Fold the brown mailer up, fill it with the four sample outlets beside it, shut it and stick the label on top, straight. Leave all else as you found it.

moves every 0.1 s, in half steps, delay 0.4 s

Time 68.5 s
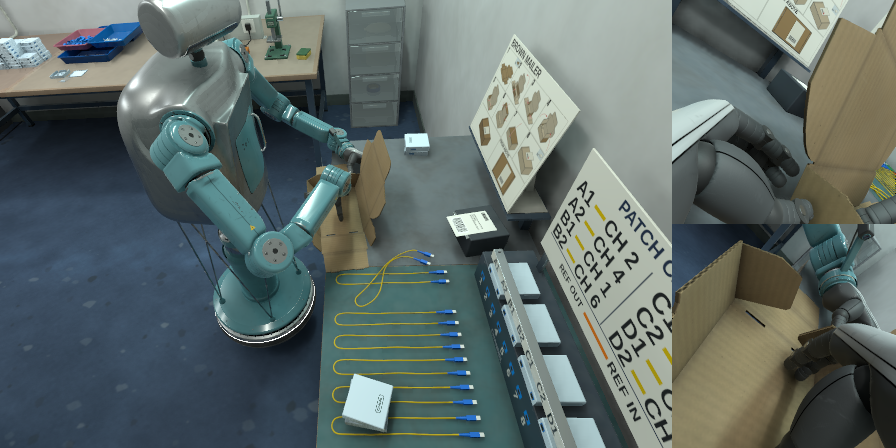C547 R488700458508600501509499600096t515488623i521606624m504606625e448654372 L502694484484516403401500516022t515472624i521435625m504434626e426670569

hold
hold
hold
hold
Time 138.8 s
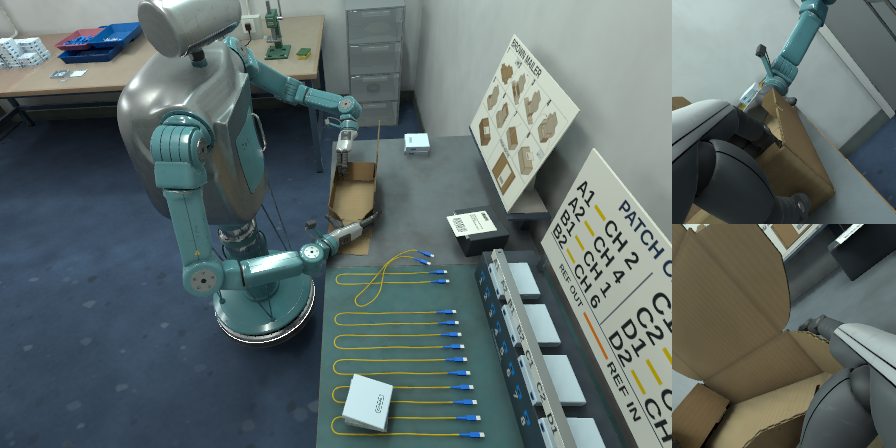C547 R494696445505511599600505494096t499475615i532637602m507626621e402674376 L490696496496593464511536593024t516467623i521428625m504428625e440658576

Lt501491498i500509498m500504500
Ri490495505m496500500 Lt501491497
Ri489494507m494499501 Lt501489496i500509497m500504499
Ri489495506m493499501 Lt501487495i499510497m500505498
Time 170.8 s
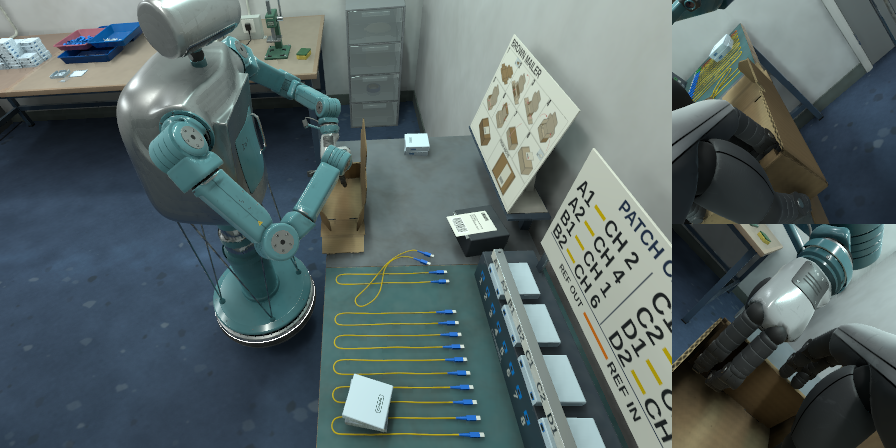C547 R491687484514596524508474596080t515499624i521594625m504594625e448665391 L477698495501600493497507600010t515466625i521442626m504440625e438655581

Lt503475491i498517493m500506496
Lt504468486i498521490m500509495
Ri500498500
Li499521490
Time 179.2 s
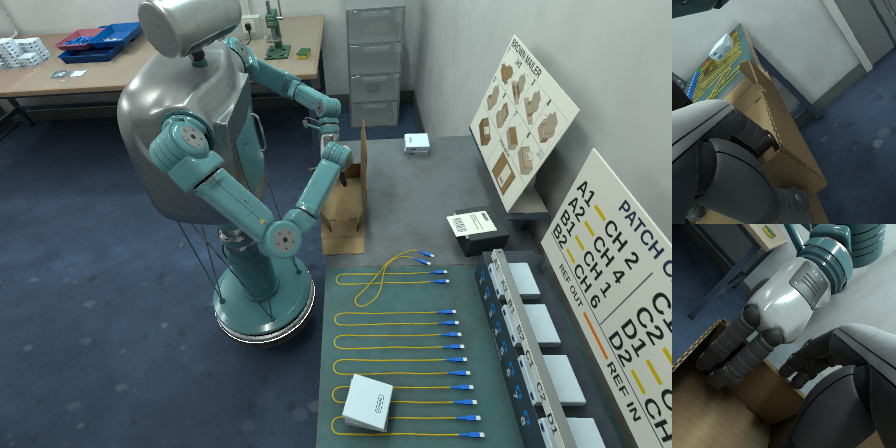C547 R491687483512597521509478597080t515499624i521594625m504593625e449664391 L477698495501600493497507600004t515463624i521444625m504443625e438655581

Ri501500500
Rm501496501
hold
Rm500497501 L498500500
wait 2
Lt501486495i498509497m500505498
Ri500499501 Lt500499500i500500501m500501500
Rm501497502 Lt500501500i500499500m500499500
Lt500501500i501498500m500498500
Lt501501499i500498499m500498499
Lt501502499i500497499m500497499
Lt501509500i499492500m500492500
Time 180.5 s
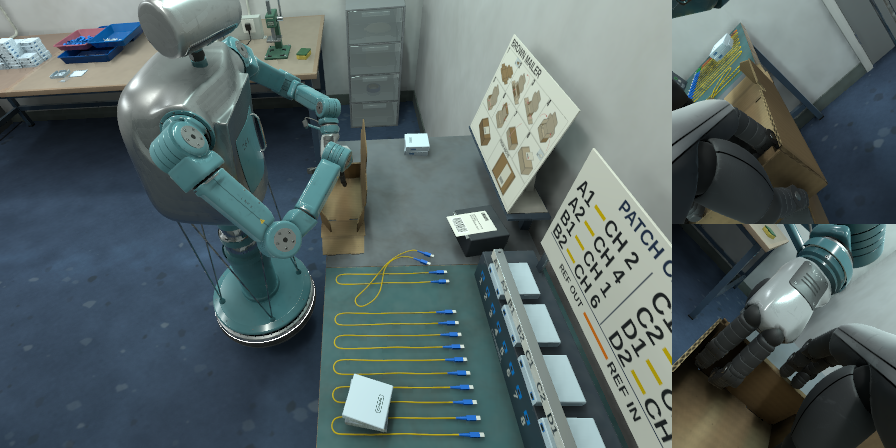C547 R491687483512597520509478597080t515499624i521595625m504594625e449664391 L477698495501600493497507600005t515463624i523444625m504443625e438655581

Ri500498500 Lt500510500i499492500
Ri500498499 Lt499507501i498494501
Lt499502500
Rm500497500 Li499499500
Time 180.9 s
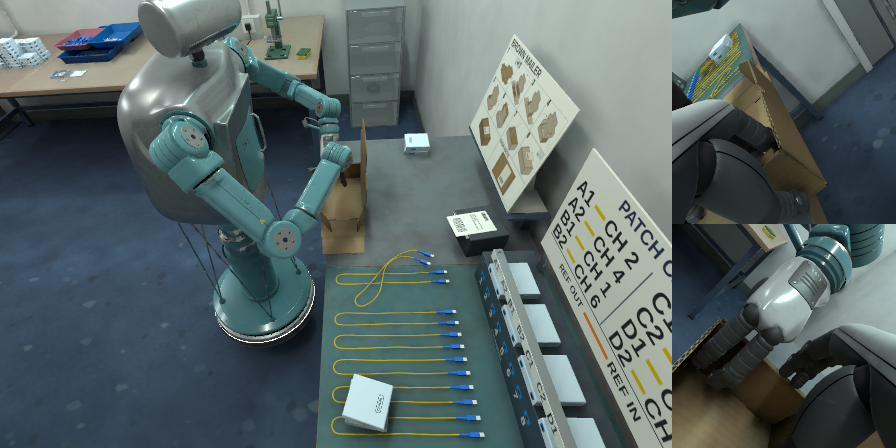C547 R491687483512597521509478597081t515499624i521595626m504594626e449664391 L477698495501600493497507600011t516466624i523441625m504440624e438655581

hold
hold
Ri499500500
L502490500498500502500
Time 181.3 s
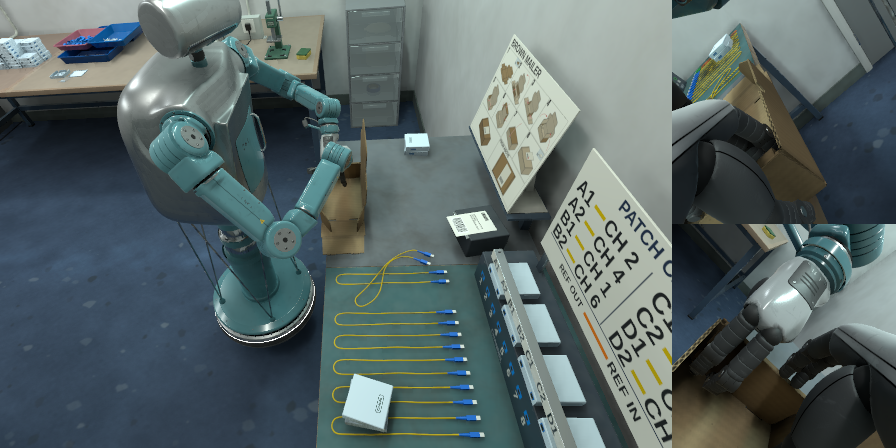C547 R491687483512597521509478597080t515499624i521593625m504594626e449664391 L477698495501600493497507600026t515474624i522433626m504433625e438655581

L502470500492500501500
Ri500500501 L500450502490500500500
Rm501497502 L495440503492500501500
L481444503
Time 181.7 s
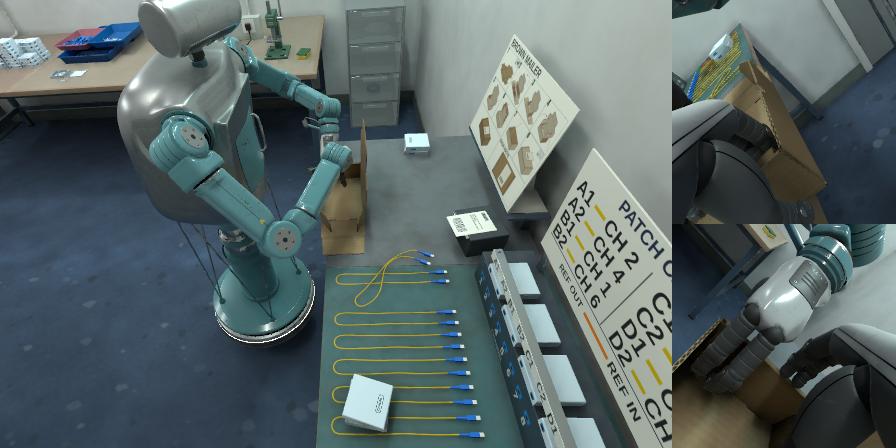C547 R491687483512597520509478597080t515499624i521594625m504595625e449664391 L477698495500600493497507600025t515474624i521433625m504433625e438655581

L457456500498500500500
Rm501496501 L441478501
Ri501499500 L436504503
L453526502
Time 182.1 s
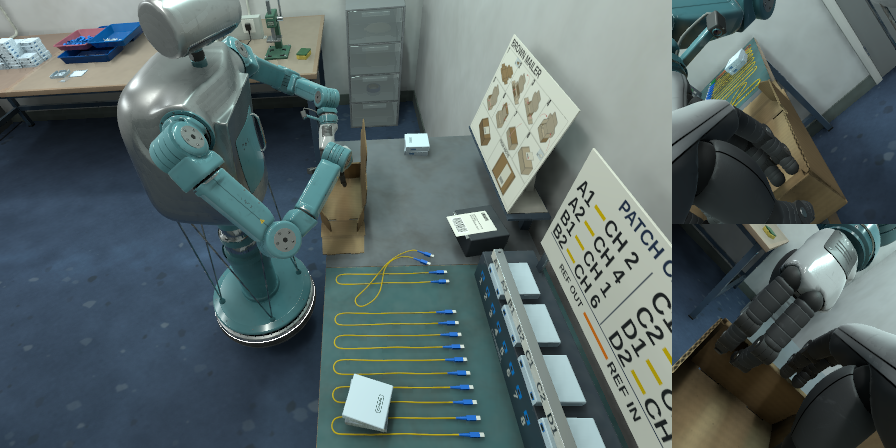C547 R491687483512597520509478597081t515499624i521594626m504595625e449664391 L476687495501599487497513599025t515474624i521433625m504433625e438652584

L479542502
L498538502
Rm500496501 L508520501
L512506502
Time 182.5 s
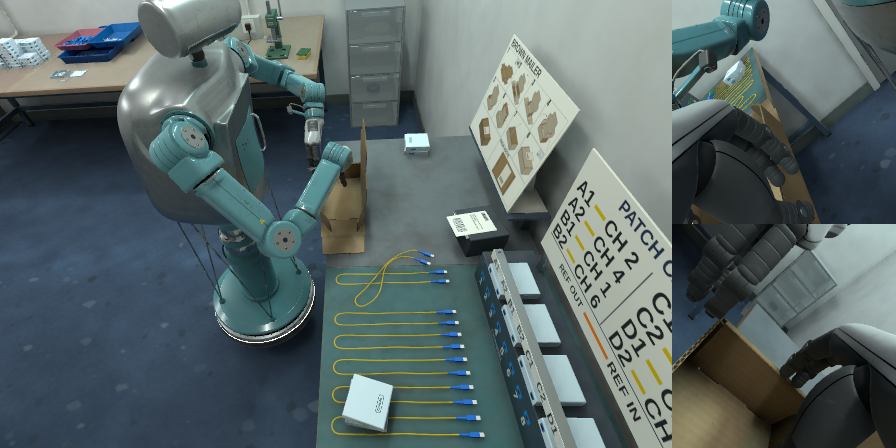C547 R491687483512597521509478597080t515499624i521594626m504595625e449664391 L463685496501599486497514599025t515474624i521433625m504433625e431649589

L512500500
L512500500
L512500500
hold
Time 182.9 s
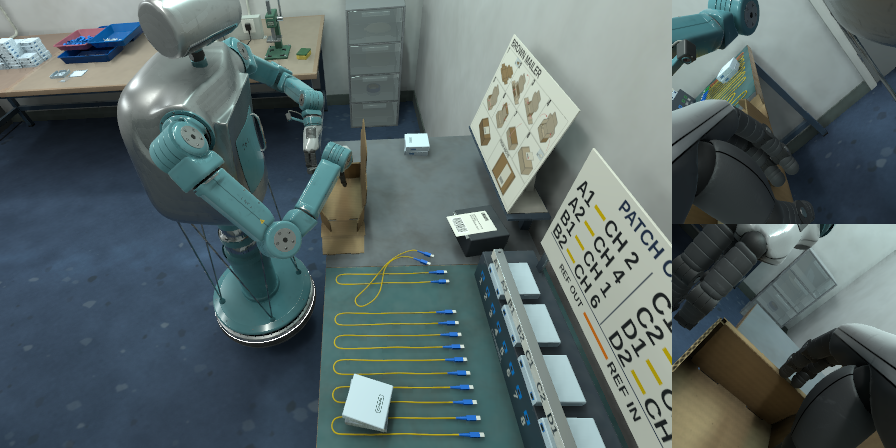C547 R491687483512597521509478597080t515499624i521594626m504595625e449664391 L463690496501599486497514599025t515474624i521433625m504433625e430650589

L504500501
Ri499500499
Lm501499500
hold
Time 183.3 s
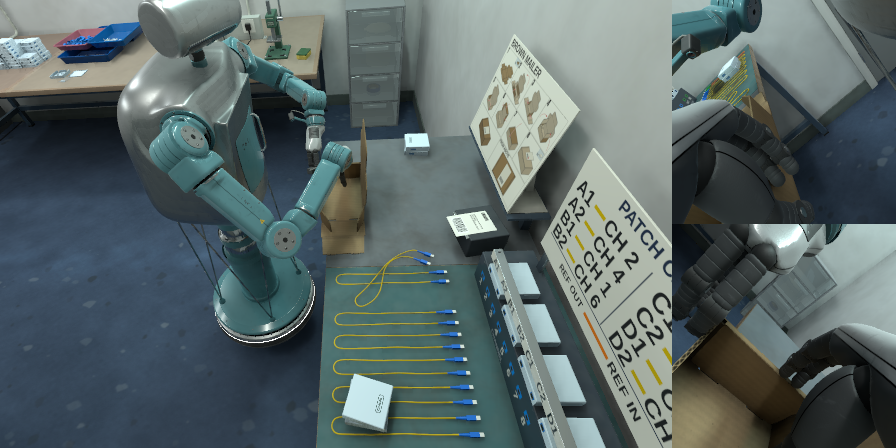C547 R491687483512597521509478597080t515499624i521594626m504595625e449664391 L465690496500599486497514599025t515474624i521433625m504433625e431650588

Rm501496501
Ri500500501
R499520496
R499526494 Lm499500500
R499530494i501500500
R499534494i501499500 L502502500
R499538494
R499540494m500493502
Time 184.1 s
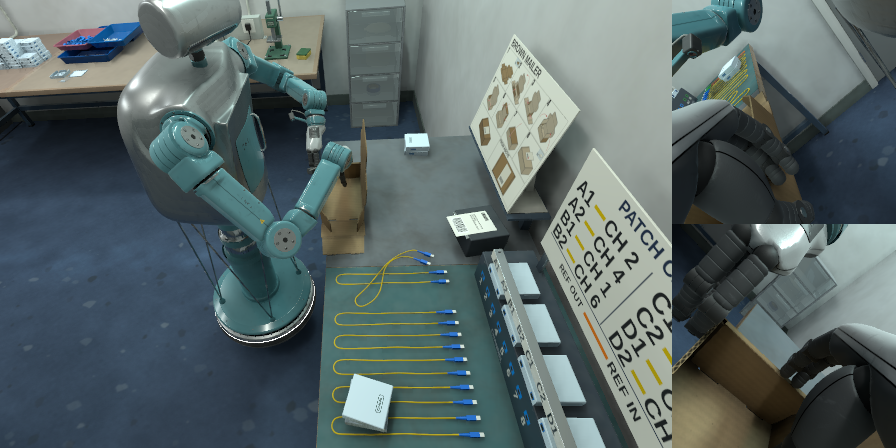C547 R491687483512597521509478597081t515499624i521595625m504595625e449664391 L466690496501599486497514599026t515474624i521433625m505432625e431650588

R499540492i500497500
Ri500496501m500491503
Ri501495501m501490503
R499538494i501494501m501489503
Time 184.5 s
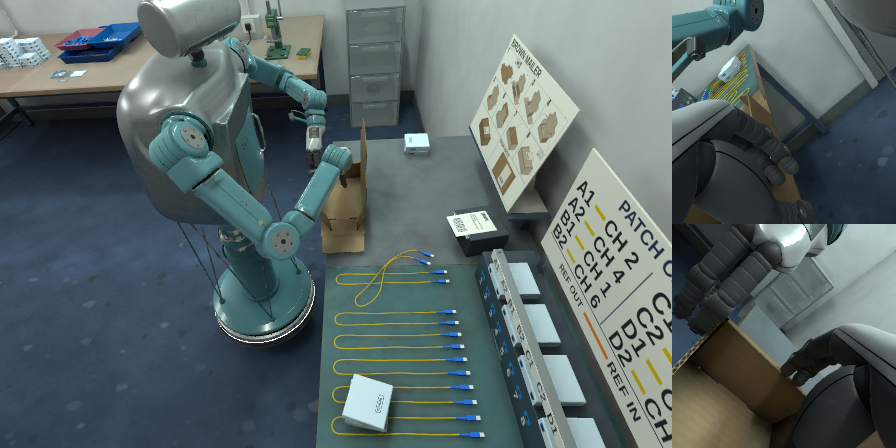C547 R491688483513596523508476597083t515499624i521597625m504597624e448664391 L465690496501599486497514599026t515474624i521433625m504432625e431650588

Ri501493501m501487502
R499536494i500492501m500487502 Lm501500501
R499530496m500486503
R499524496i500492501
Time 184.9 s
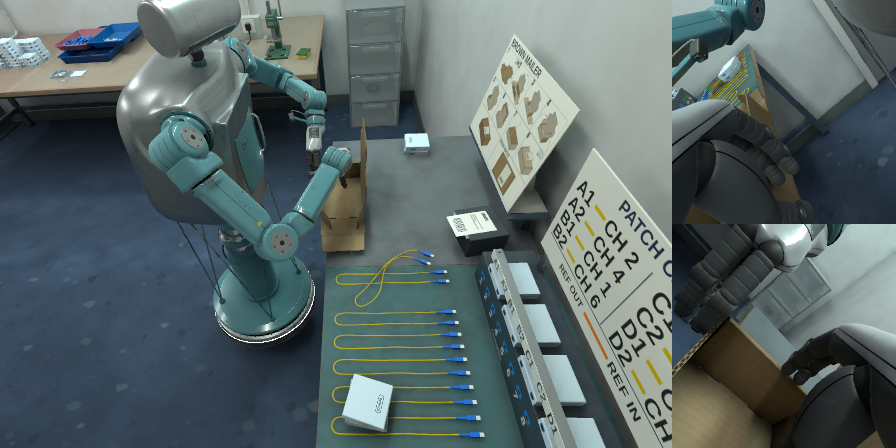C547 R491688483513596524508475596084t515499624i521598625m504599624e448665390 L465690496501599486497514599026t515474624i521433625m504432625e431651588

R498518498i500493502m501487503
R498514498 Lm499500499
R500510498i501497501
R500504498
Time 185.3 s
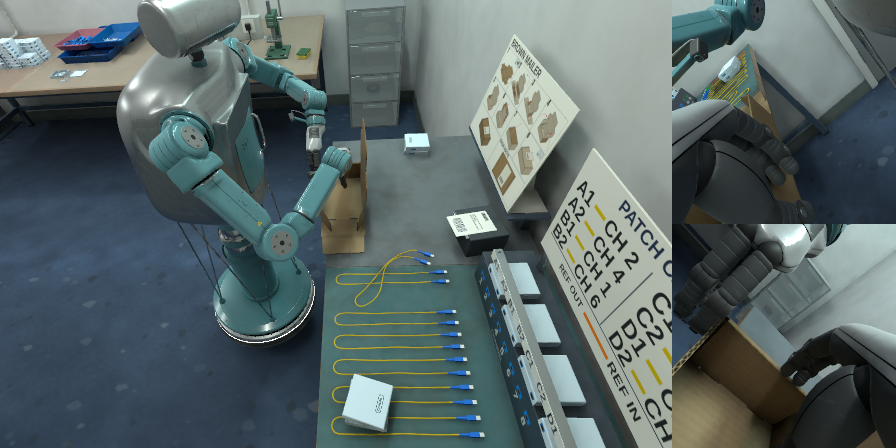C547 R491688483513596524508475596081t515499624i521595625m504596624e448665390 L465690496501599486497514599026t515474624i521433625m505432626e431651588

R498500498i501500500m501492500
R498496500
R498496500i499503499m500494499
Ri499504499m500504499
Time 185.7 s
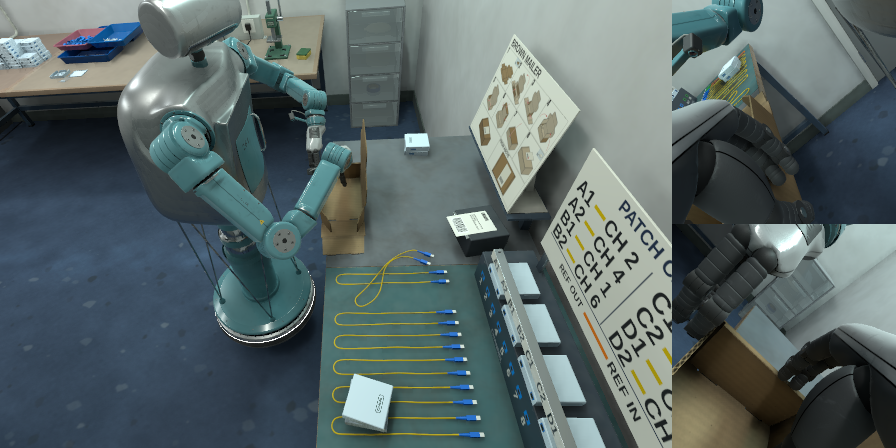C547 R491687483512597521509477597077t515499624i521591627m504592627e449664391 L466690496501599486497514599026t515474624i521433625m504432625e431651588

Rm499508498
Rm499508499
Ri500501500m500506499
R500500498t500498500i500503500m500504500
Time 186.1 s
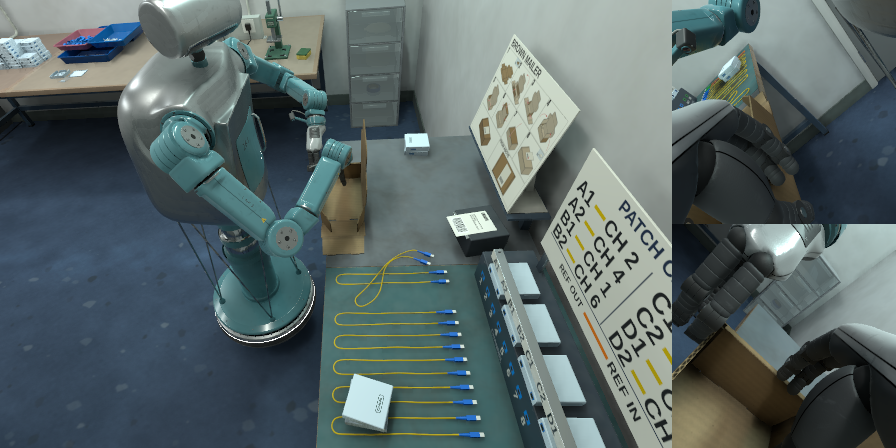C547 R491686483511598518509481598074t515499624i522591626m505585627e451663392 L466690496501599486497514599026t515474624i521433625m504432625e431651588

Rm500503500
R500498498
R500500498
R500504498
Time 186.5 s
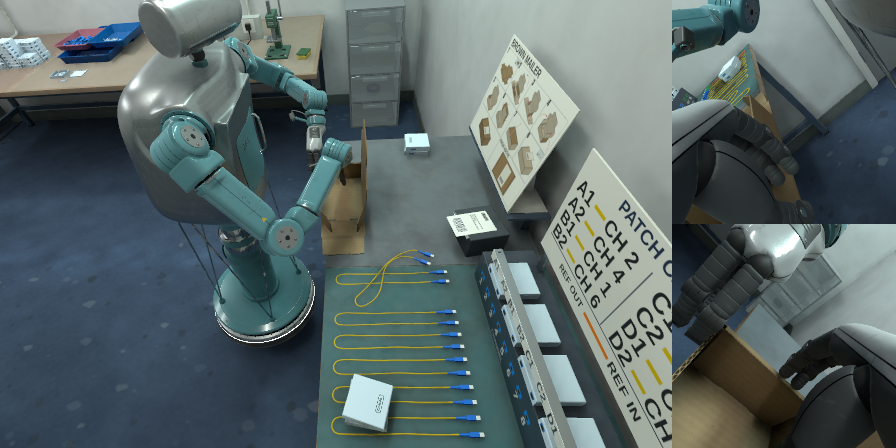C547 R491685483511598518509481598080t515499624i521594626m504593625e451663392 L466690496501599486497514599026t515474624i521433625m504432625e431650588

R500510500
R500512500
R500512498
R500512498
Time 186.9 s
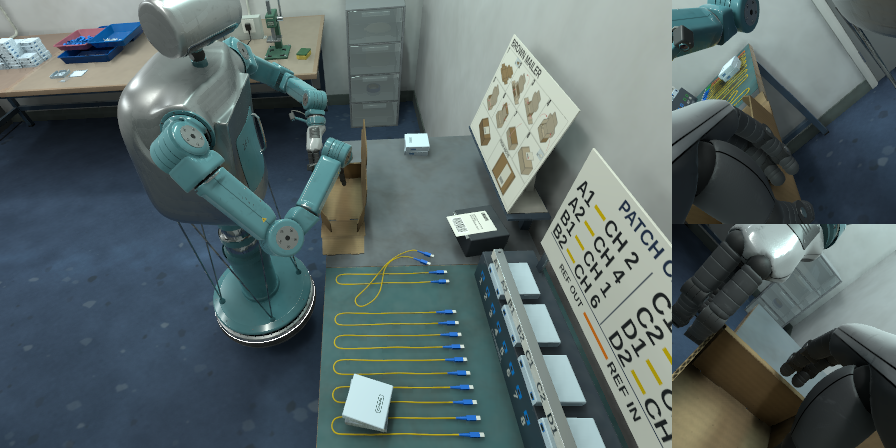C547 R491685483511598518509481598084t515497624i521597626m504596625e451663392 L466690496501599486497514599026t515474624i521433625m504432625e431650588

R501516496i500499500
hold
R500514498
Ri500498500
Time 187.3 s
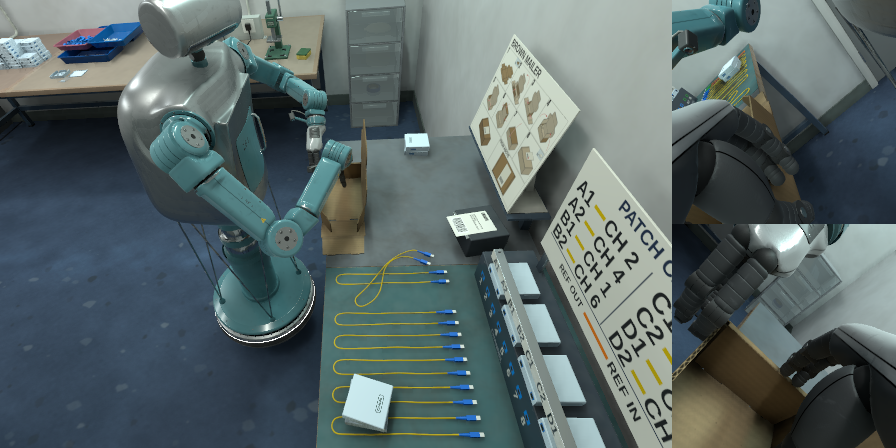C547 R491687482511598518509481598085t515497624i521597626m504597625e450663391 L466690496501599486497514599026t515474624i521433625m504432625e431650588

Rm500498501
R500512498t500498500i500499500m500500501 L500498500t500504500i500496500m500497500
R500504498 L492486501t500509500i500490500m500491500
R500496500493498503500i500500501m500501501 L489472502t500514500i500485500m500486500
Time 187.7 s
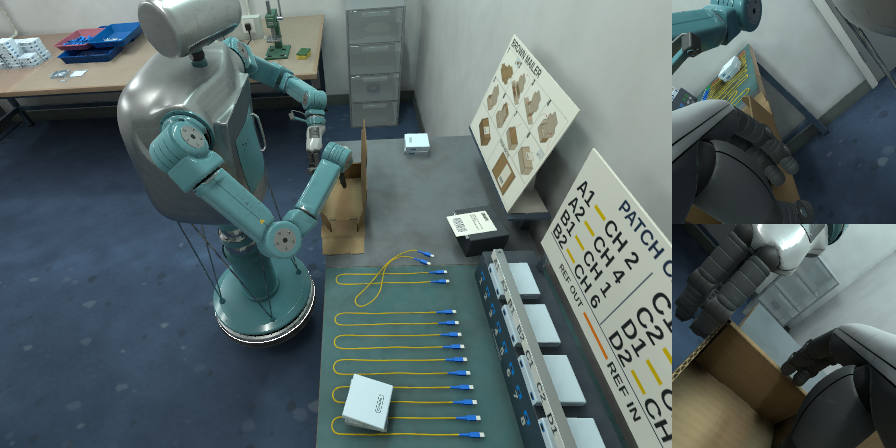C547 R491687482512597520509479597085t515497624i521598625m504597625e449663391 L466690496501599486497514599026t515474624i521433625m504432625e431650588

R500482498 L506462511496502501500t500514500i500486500m500486500
R500472490498498500500 L533460522490502500500
R501478464 L559478533484504499500
R501492437i500501500 L575498536482504501500
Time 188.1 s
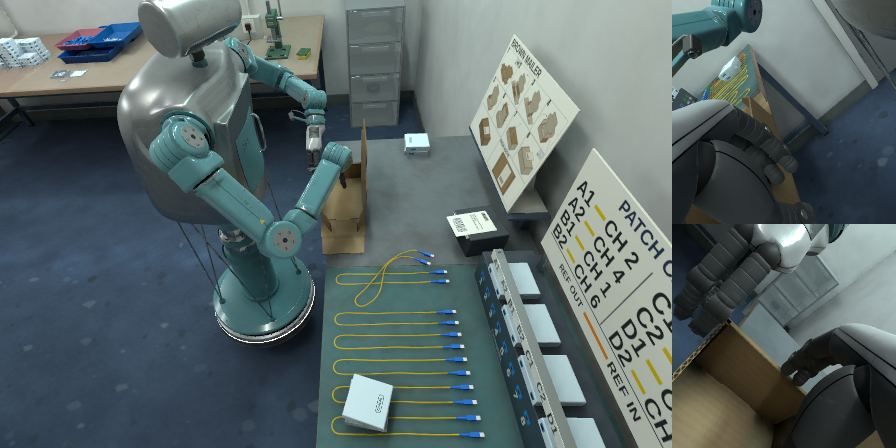C547 R491687482511598519509480598087t515495624i521598625m504598625e450663391 L464688496501599486497514599037t515479624i521427625m504427625e431649589

R504500421 L578508528486504499500
R504504423 L570512517492502499500
R501504451 L548518507496500499500
L524524502
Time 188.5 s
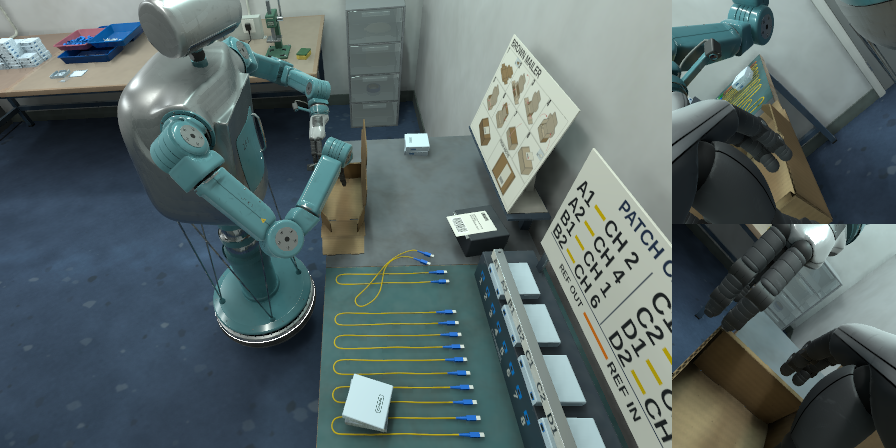C547 R491683479511598518507481598088t515495624i521598626m504598626e451661389 L471682500500598480499520598059t515490624i522416625m504416625e432646591

L510524502
L502520502
L500516502
L499522504
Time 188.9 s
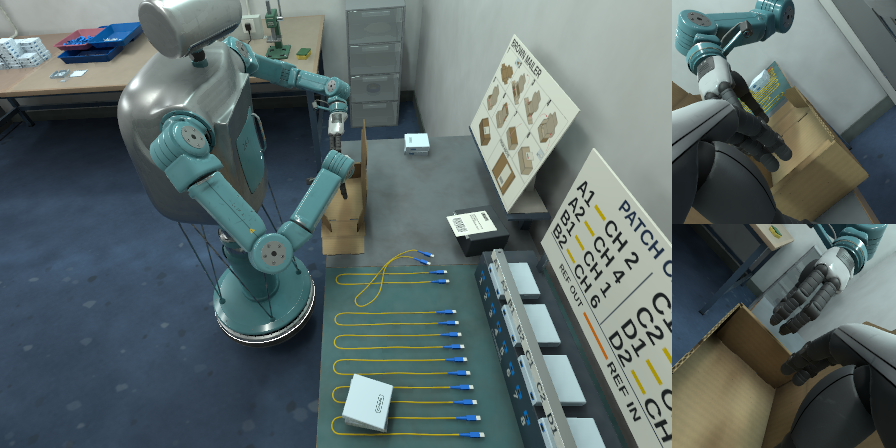C547 R491683465511598518507481598089t515495624i521599626m504598626e446659377 L485684504500596472501528596060t515491624i522416625m504415625e436648588

L499526506
L499530506i499501501m500502502
L499530506
Li499504501m500505503
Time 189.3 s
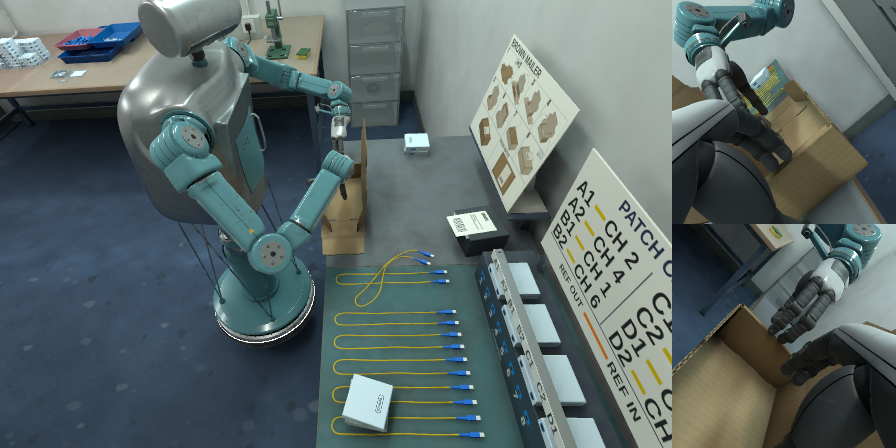C547 R491683465511598518507481598089t515495624i521599626m504598626e446659377 L486687504501596471501529596061t515491624i522415625m504414624e435649587

hold
Li499506500m500507502
Lm500507502
Li500506500m500507502
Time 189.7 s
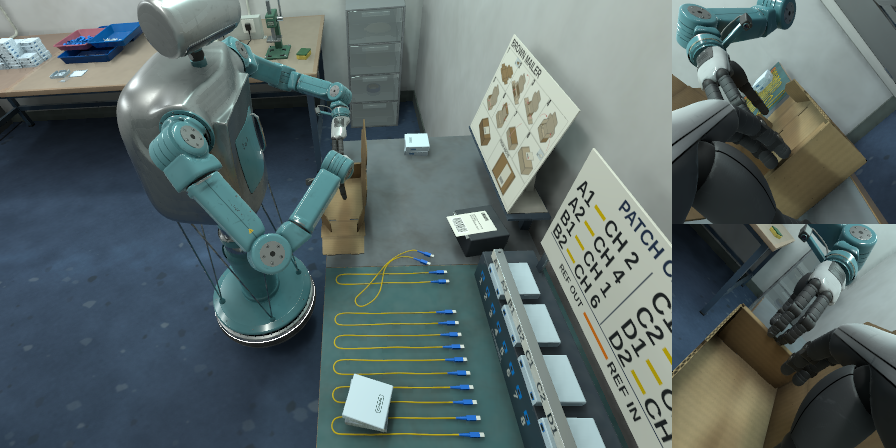C547 R491683465511598518507481598089t515495624i521599626m504598626e446659377 L486688505501595469501531595064t515491624i521412625m504412624e434650587

R504500499 Li500506500m500508502
Li500507500
Lm500508501
R504502501 Lm500509501
Li499507500
hold
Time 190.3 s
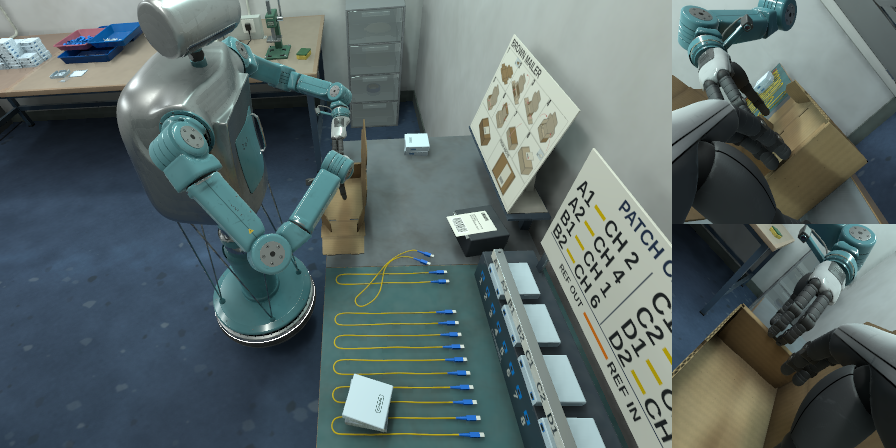C547 R491683465511598518507481598089t515495624i521599626m504598626e446659377 L486688504501595468501532595062t515491624i521414625m504413625e434650587

Lm500509501
hold
R493498481497502504500t500507501i500496500m500495500 L499522504t500506500i499500500m500502502
R476492443494506509500t500513501i500491500m500489500 L500512502t500510500i499494500m500496502
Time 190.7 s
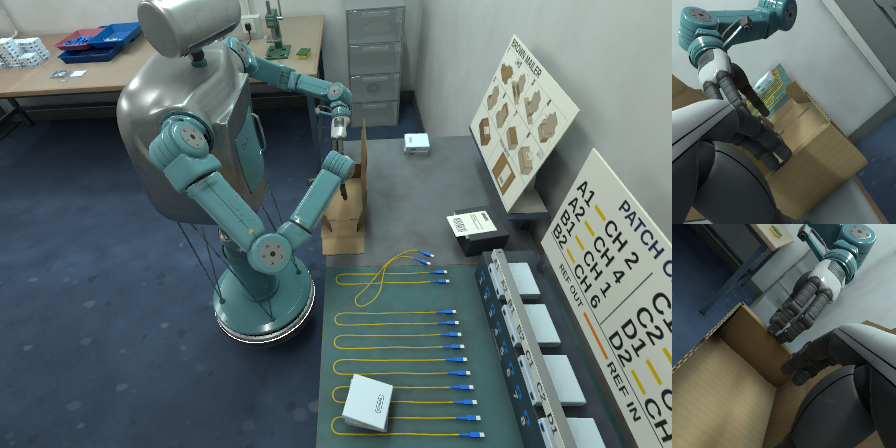C547 R491683464511598518508481598089t515495624i521599626m504598626e446659377 L486688504501595468501532595061t515491624i521415625m504414625e434650587

R463490414492508513500t500513500i500490499m500489499 L500500500i499492500m500495502
R456490407492510513500t500510500i500491500m500488500 L501486496i500492500m499494501
R450494408494512509500t500508500i500490500m500495500 L501472486508500501500m499494501
R445498411497514506500t500503500i500495500m500495500 L499464473513498498500m500496499
R441504412497514504500t500503500i500497500m500497500 L498468457519496497500
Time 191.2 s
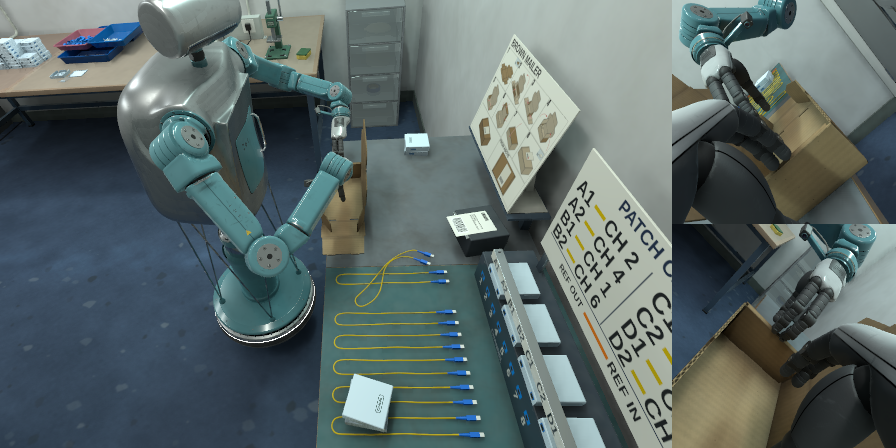C547 R489683459508598516510483598079t515500625i521594626m504594626e444658373 L486688504501595469501531595067t515496624i521414625m504413626e435650587

R440510414497516504500t500500499i500499500m500499500 L496478442523494496500
R450524430498514502500t500510499i500492499m500496499 L496486434525494494500m500499499
R463544455498510502500t500501500i500499500m500499500 L496490432525494494500
R476558475500506502500t500511499i500493499m500495499 L500500435521494496500
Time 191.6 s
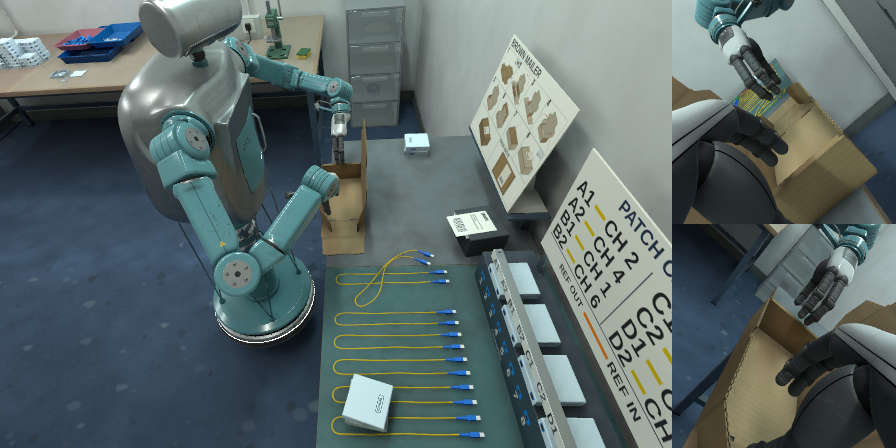C547 R478681439504599511520488597056t515512625i521582626m504584625e430651356 L486683502501597475500525597079t515501624i521406625m504407627e438648586

R484564487500506500500t500496500i500503500m500500501 L502520442515494497500
R489550494i500502500 L505536450509496497500
R494524499 L506548458
Rm500501500 L505552470
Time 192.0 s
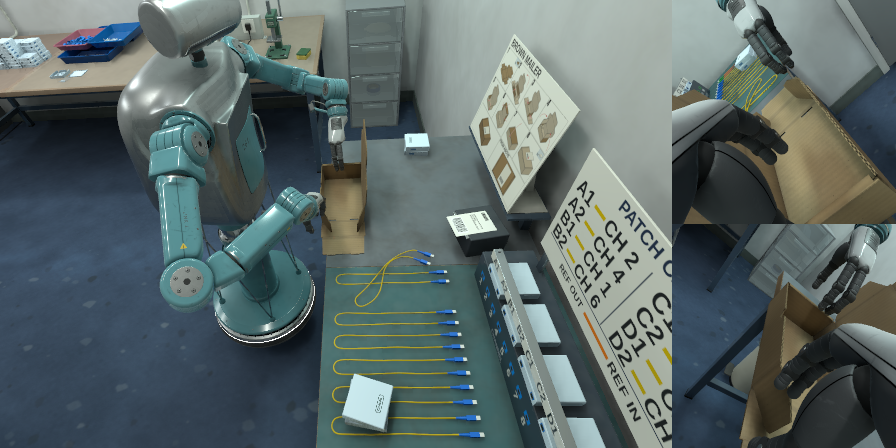C547 R467688424503600509530490595048t515516624i521578625m504580625e412638343 L486679488506600495496505600080t515501624i521406625m504406625e453650573

L505554485
L503550494
L500544502
L499534506
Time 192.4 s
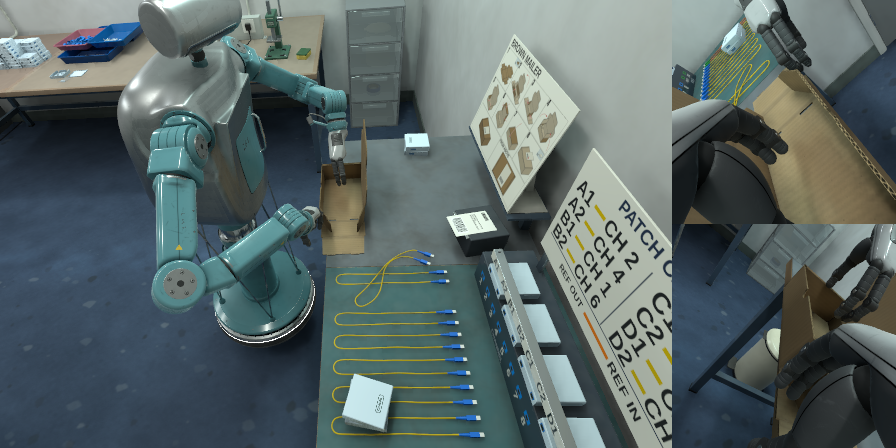C547 R465696423504599509532490594051t515514624i521580625m504580626e410639343 L487687478507600501494500600080t515501624i521406625m504405625e455655564

L501524506
L500520502
L500518500
L500516502
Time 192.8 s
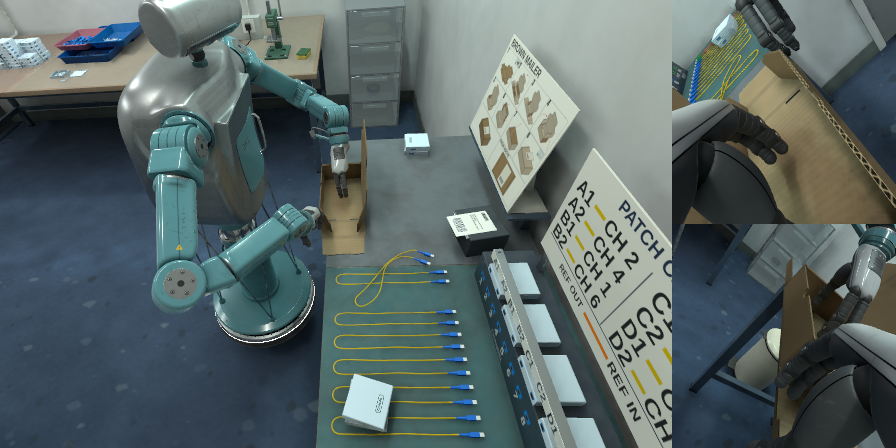C547 R465696423504600509532490594052t515513624i521580625m504580625e410639343 L487697477507600501494500600080t515501624i521406625m504405625e453658563

Li501499500
Lt501499500
Li501498500
Lt501498501
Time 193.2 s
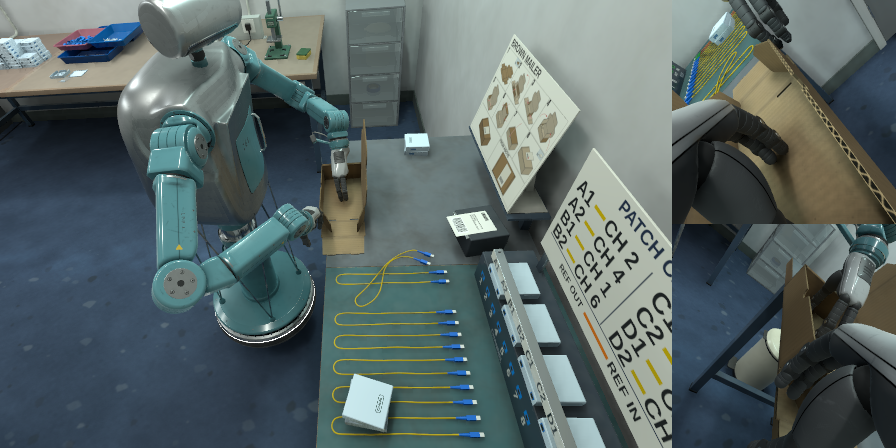C547 R465696423504599509532490594052t515513624i521580625m504580625e410639343 L487700477507600499494501600080t515502624i521407625m504406625e451659564

R511502506
R529502518
R539502529 Li501498500
R543502534
R538500537 Li501497500
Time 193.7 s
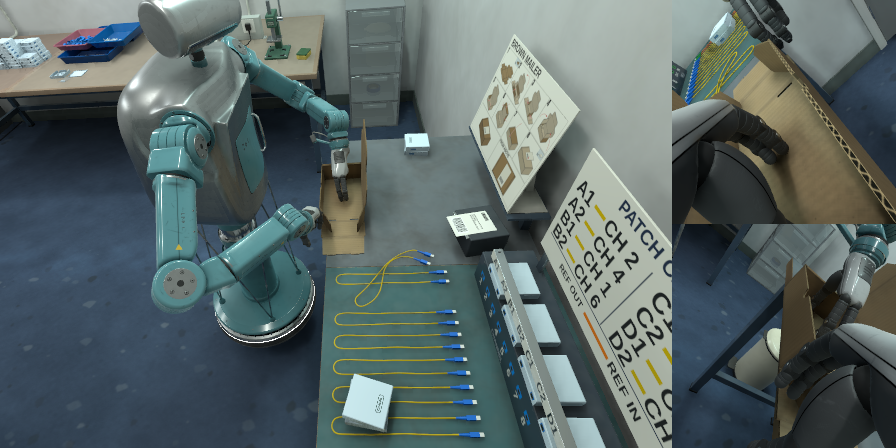C547 R465696423504599509532490594052t515513624i521580625m504580625e411640344 L488700477507600500494501600080t515501624i521407626m504406625e451659564

R529500542m500501500
R518500544 Lt500498500
R508500544 Lt500499500i500498500
R500500545 Lt500496500i500502500m500502500
